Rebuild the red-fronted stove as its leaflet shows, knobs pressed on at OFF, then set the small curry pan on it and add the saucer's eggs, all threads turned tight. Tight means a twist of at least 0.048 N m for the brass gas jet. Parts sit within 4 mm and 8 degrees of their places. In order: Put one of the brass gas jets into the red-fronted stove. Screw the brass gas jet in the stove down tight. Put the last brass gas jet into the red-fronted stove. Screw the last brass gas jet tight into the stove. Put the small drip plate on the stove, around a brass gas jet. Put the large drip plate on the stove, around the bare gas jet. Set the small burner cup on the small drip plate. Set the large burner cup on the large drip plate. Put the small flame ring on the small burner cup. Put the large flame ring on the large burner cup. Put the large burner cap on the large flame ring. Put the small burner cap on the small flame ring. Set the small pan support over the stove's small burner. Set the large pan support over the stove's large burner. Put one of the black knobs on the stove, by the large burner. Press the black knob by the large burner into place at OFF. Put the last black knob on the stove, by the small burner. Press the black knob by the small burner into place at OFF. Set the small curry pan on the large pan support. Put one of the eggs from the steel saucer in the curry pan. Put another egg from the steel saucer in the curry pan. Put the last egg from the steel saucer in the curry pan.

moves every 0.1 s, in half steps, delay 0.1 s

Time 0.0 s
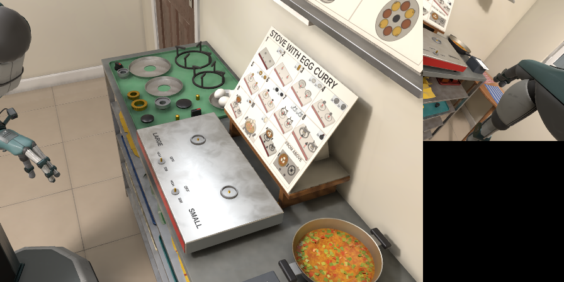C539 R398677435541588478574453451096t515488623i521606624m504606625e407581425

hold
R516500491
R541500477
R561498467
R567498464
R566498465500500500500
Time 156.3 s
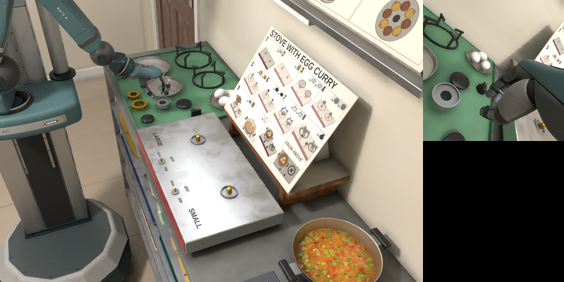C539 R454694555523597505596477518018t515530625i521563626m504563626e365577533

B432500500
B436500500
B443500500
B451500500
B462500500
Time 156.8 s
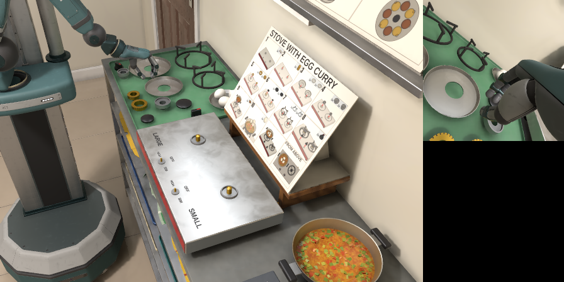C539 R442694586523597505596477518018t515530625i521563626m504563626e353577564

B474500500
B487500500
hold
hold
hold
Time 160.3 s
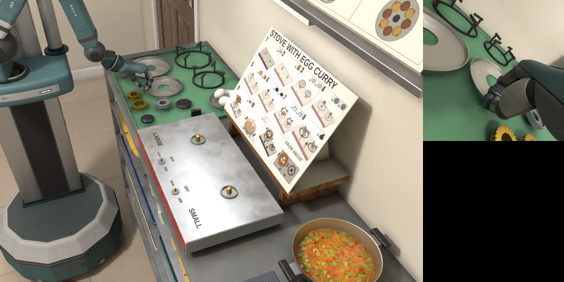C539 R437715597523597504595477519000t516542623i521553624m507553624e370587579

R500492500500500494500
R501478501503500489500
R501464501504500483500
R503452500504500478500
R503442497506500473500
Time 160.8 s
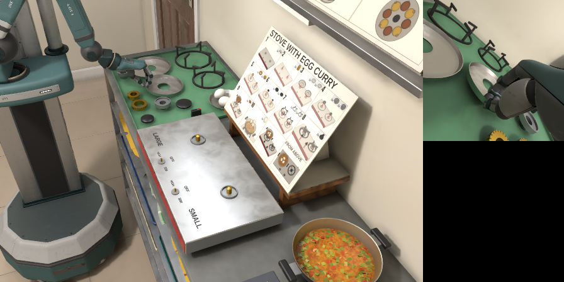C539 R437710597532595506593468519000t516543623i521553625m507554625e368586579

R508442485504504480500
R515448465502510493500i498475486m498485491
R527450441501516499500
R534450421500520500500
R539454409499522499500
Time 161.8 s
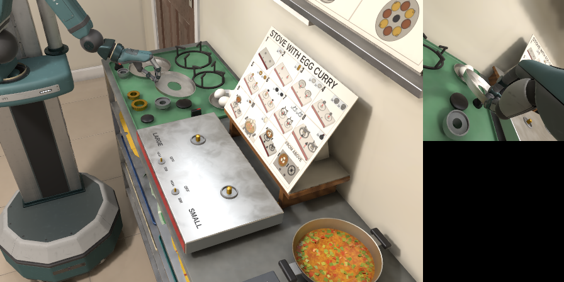C539 R452686564542591497590458493000t515544622i521554625m504554625e353579569

R544472396499520499500t505531482
R544474396499520499500
R543476395499520499500
R543478392500518500500
R544482393500518500500
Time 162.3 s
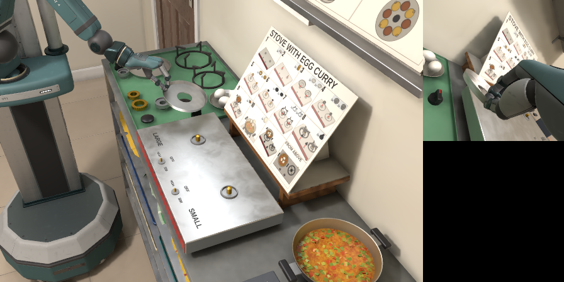C539 R462680542541591490588458479000t515544622i521554625m504554625e356580563

R544482393499516499500
R544486393499516499500
R543488392499516499500
R543492395499514499500
R543494395497514500500
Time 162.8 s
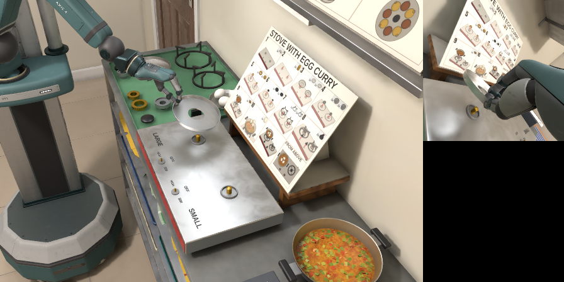C539 R475675512539591484584458465000t515544622i521554625m504554625e364585555

R544498393499512499500
R546502392499512499500
R544508393499512499500
R543512395500512500500
R541518396499510499500
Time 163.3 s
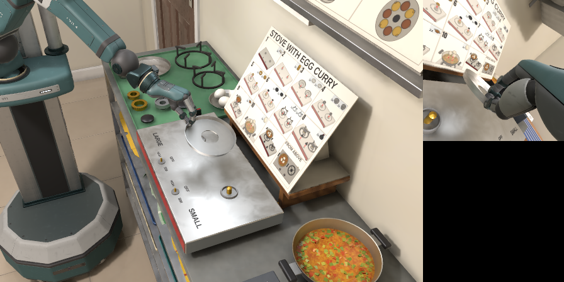C539 R486676486537591480580458456000t515544622i521554625m504554625e374595544

R542524398499510499500t505530483
R542532400499510499500
R541538407499508499500
R531540424499506499500
R523536445499504499500
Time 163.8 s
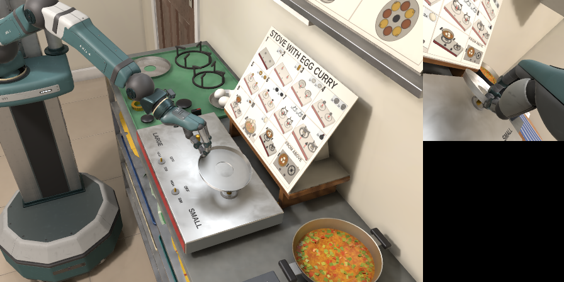C539 R497683462534591477576459450000t515544622i521554625m504554625e385613531

R512522471
R503508489
hold
R500500500499500499500
R500502500500500500500
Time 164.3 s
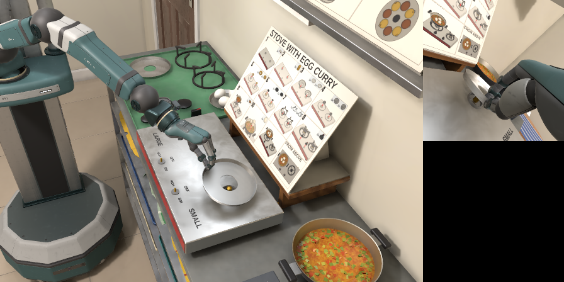C539 R499686456534591476575458449000t515544622i521554625m504554625e388622527

R504508499508500512500
R507514496517500522500
R509526495518500527500
R506534495513500521500
R501532499508500512500
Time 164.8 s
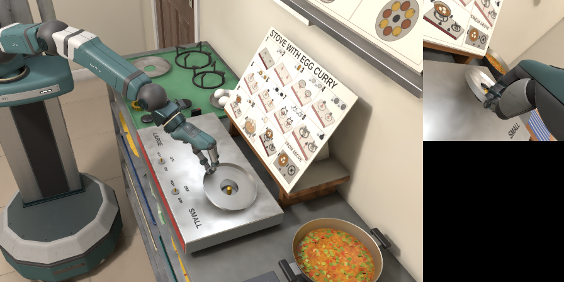C539 R500691456521597486580475446000t515543622i521554625m504554625e391630525

R500526500
R500514500
R500506500
hold
hold
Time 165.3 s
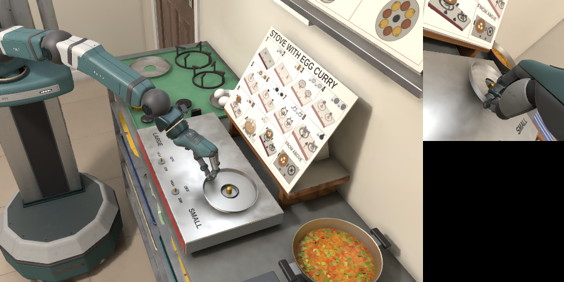C539 R500695456518598488581478445000t516543623i521553625m504553625e393637524

Rt504528485i498477488m501487493
Rt503522490i499481491m500489495
Rt501516493i499485493m499491495
Rt500513495i499488495m497492496
Rt501511496i500489496m500494497
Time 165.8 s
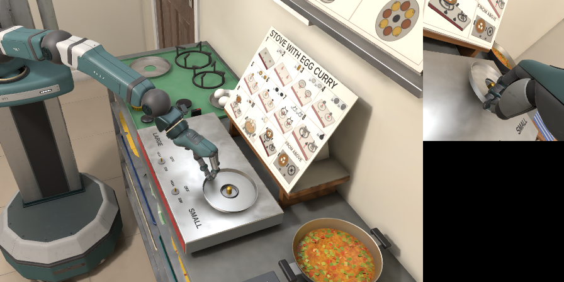C539 R500695456518598488581478445000t516541623i521553625m505553625e393637524

Rt501510496i499491496m500495497
Rt501509497i499492497m500496498
Rt501508497i499493497
Rt500508498i499494498
R503500503501500501500m500497499
R505500506
R504504504i500494497
R500508503
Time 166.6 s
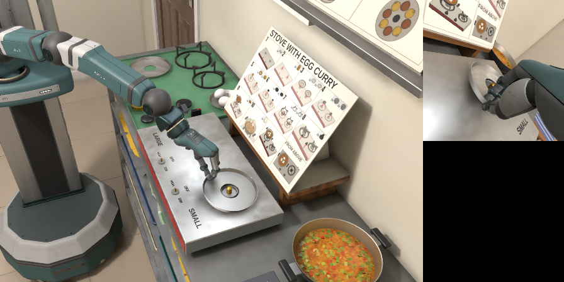C539 R500695456517598489581479445000t515540624i521553625m504553625e393638524

R497508503t500507497
R496504504
R497504505i499494498
R496506504
R499510501500500500500
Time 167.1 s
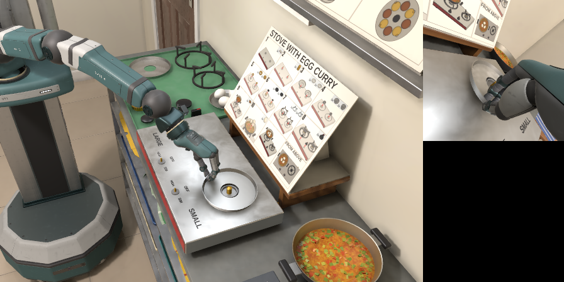C539 R500697457517598489581479445000t515539624i522553625m504553625e393637524

R501514499
hold
hold
hold
Rt500506498i500496498m500499499
Rt500502500i500499500
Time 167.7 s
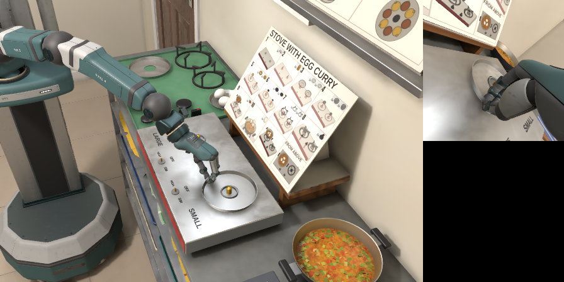C539 R500699457517598489581479445000t515539624i521553625m504553625e393638524

Rt500499500i500501500m500501500
Rt500497500i500503500m500503500
Rt500495500i500505500m500505500
Rt500492500i500508500m500508500
Rt500492500
Rt500492500
Rm500502501
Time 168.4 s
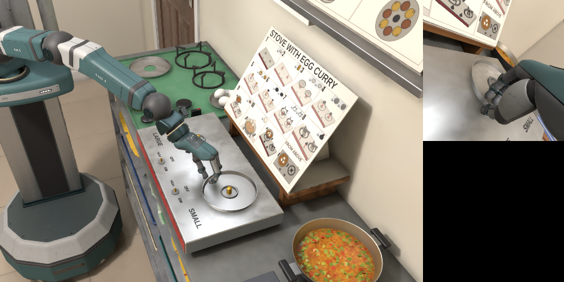C539 R500699457518598489581479445013t515532624i521561625m504560625e393638524

Rt500495501
hold
hold
R500482500t500497501
R499462501
R492454515500498500500t500502501
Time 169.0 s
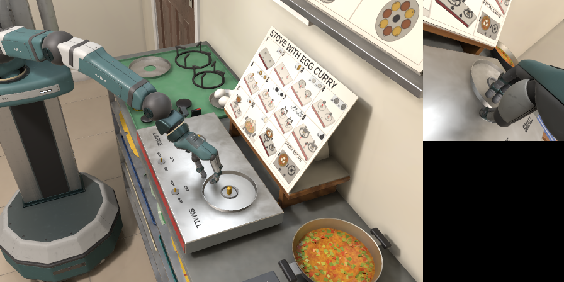C539 R500698457517598489581479445020t515527624i521562625m504562626e393637524

R484464533500496500500t500503500i500501501m500501500
R470478559500494500500t500504500
R457486581500492500500i500501500
R449492596500492500500
R449496602500490500500
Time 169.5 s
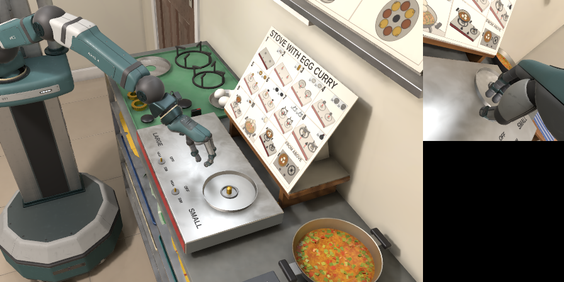C539 R495691468518598489583479448018t515530625i521563626m504563626e388618531

R449502602501490501500
R452504602501490501500
R452506602501490501500
R452508602501488501500
R452508602501488501500
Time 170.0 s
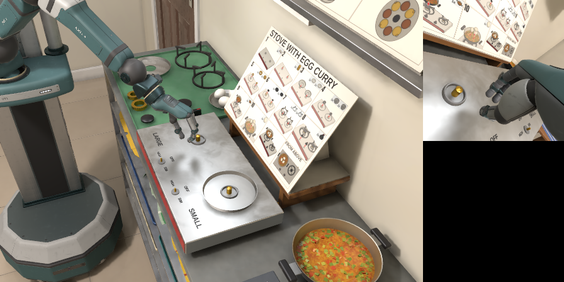C539 R482691494519598490587478455018t515531625i521563625m504563626e378599543

R452508602501488501500
R452510605501488501500
R452510602501486501500
R452510602500486500500
R452510602500484500500
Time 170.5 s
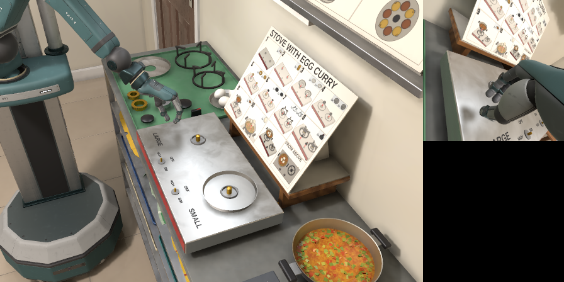C539 R469693519520598492591478465018t515531625i521563625m504563626e370589553

R453512604501484501500
R453512604501484501500
R453512604500482500500
R452510605500480500500
R452510605501480501500
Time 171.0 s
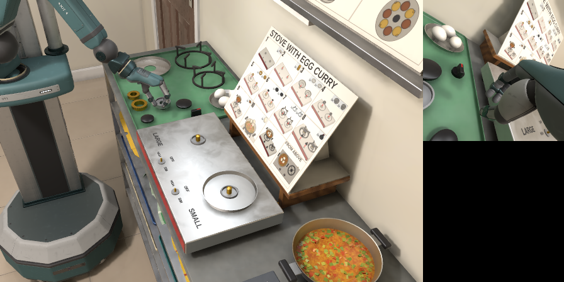C539 R456696544522597495595478479018t515531625i521563625m504563626e362583562

R453512604503480500500
R453512604501478499500
R452510605500476500500
R452510605501476501500
R452510605501476501500
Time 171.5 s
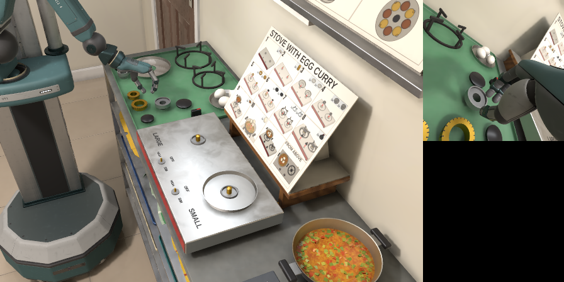C539 R444699570523597499597477497018t515531625i521563625m504563626e356580569

R453510606503474500500
R455508602501474501500
R461506586501478501500
R471504566501482501500
R484504542
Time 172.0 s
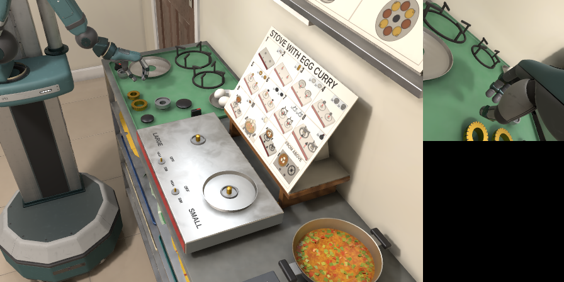C539 R432701593522597503596478518018t515531625i521563625m504563626e352579575

hold
hold
hold
hold
hold
R500498503
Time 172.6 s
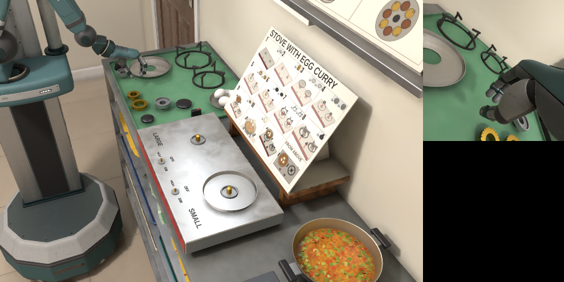C539 R430701599521598505595478522018t515531625i521563625m504563626e352579577

hold
hold
hold
B496500500
B485500500
R499500501499500499500 B469500501
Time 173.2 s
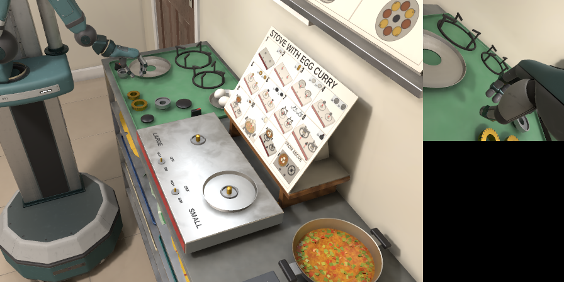C539 R430701599521598505595478522018t515531625i521563625m504563626e352578577

B454500501
B444500502
R500500500500500500500 B441500502
R500500500 B444500502
B453500501
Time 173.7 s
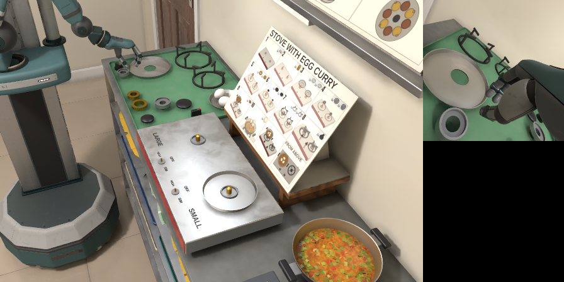C539 R421701621522597505595478522018t515531625i521563625m504563626e343579598

B466500501
B483500501
hold
hold
hold
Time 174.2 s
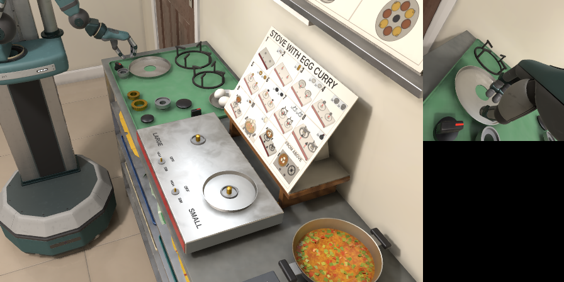C539 R416701635522597505595478523018t515531625i521563625m504563626e338579612

hold
hold
hold
R497526497
R495552494500502500500
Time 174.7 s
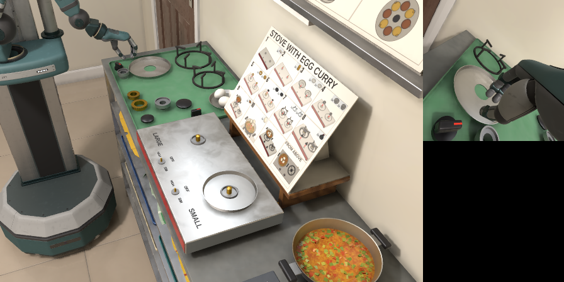C539 R416701635522597505595478523018t515531625i521563625m504563626e338579612

R497564494
R500554497
R499542499
R497530500
R500516500
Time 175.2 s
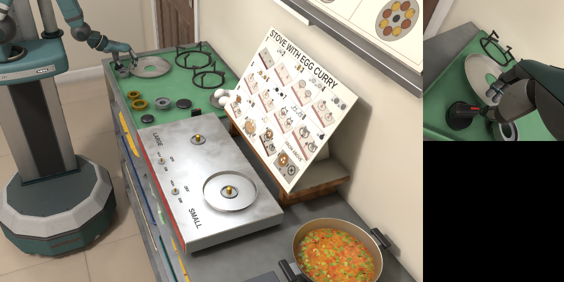C539 R415714634522597505595478522018t515531625i521563625m504563626e352585615

R500512500t500504500i500495500m500494500
hold
Ri500495500m500494500
Rt500502501i500495500m500494500
Rt500501501i500495500m500494500
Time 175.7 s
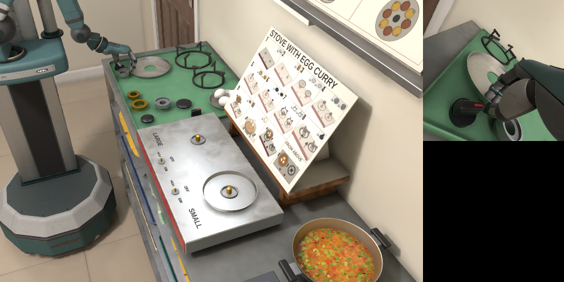C539 R415715634522598505595478522005t515538623i521559625m504558626e353586615

Rt500502501i500495500m500500499
Rt500503500i500494499
Rt501512495i499491496m501493497
Rt503525487i498481490m501487495
Rt505535479i498474485m501485493
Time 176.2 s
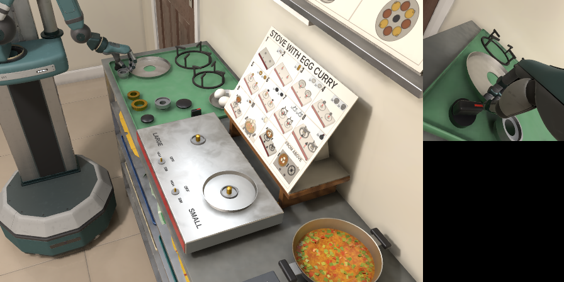C539 R415715634522597506595477522000t515541624i521554626m504555625e353586615

Ri498476487
R500506500500500500500
R503500500500500497500
R507492502500500494500
R514476504502500490500
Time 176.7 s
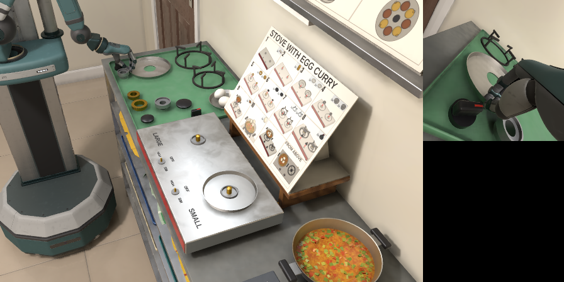C539 R416715634524597506594476522000t515542623i520553625m504553625e353586615

R521460505504500483500
R528446507506500476500
R532436506507502475500
R528438489505504482500
R522446467502510490500
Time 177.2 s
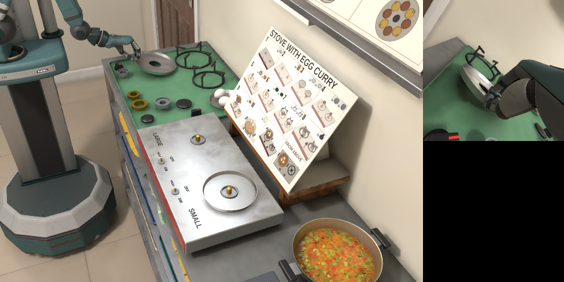C539 R423703635539592509589460520000t515544622i520554625m504554625e349584614

R525452440500516497500t505531482i498474486m501485492
R534452418500520500500
R539456406500524500500
R540462400499524499500
R540466397499524499500
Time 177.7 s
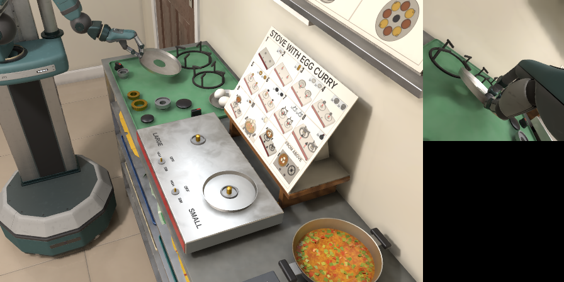C539 R431691618542591504591458506000t515544622i521554626m501553626e340579608

R540468395499524499500
R541470393500524500500
R541474393499522499500
R541476393499522499500
R541478390499522499500
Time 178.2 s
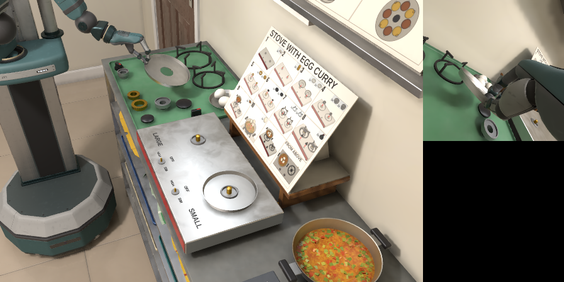C539 R441684592542591495590458488000t515544622i521554626m501553626e338579602

R541482390500520500500t504531482i497474485m504485491
R540484392499520499500
R541486390499518499500
R541488390499518499500
R540492392497516500500
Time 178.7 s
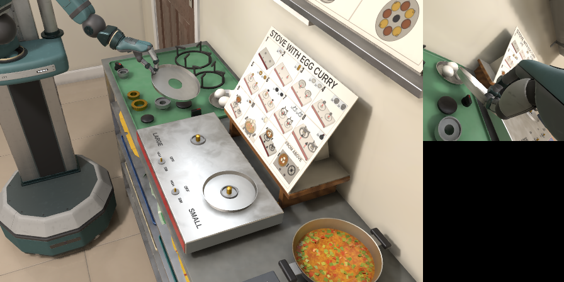C539 R452679566540591488587458473000t515544622i522554625m504554626e344581595

R541496390499516499500
R541498390499516499500
R541502390499514499500t504530483i497474485m501484490
R541508393499514499500
R540514395500514500500
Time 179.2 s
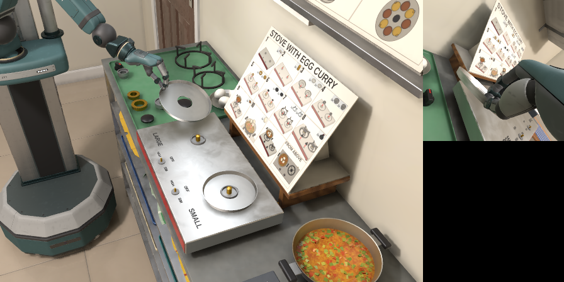C539 R463678539538591482582458462000t516544622i522554625m505554626e353588586

R540520395499512499500
R538526402499510499500
R530530417499508499500
R522526440499506499500
R510516467
